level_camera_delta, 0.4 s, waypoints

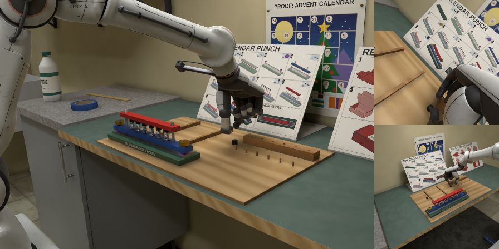R 118 321 1010, 1 100 3, 52 -2 85, 13, tips 24 42 155, 24 91 157, 9 62 105, -14 57 93, -31 56 84. Base. Camera 1229, -1 28 96, 100 5 0

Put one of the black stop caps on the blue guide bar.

R508516501500500498501t500500500i500500500m500500500r500500500l500500500 B500500500
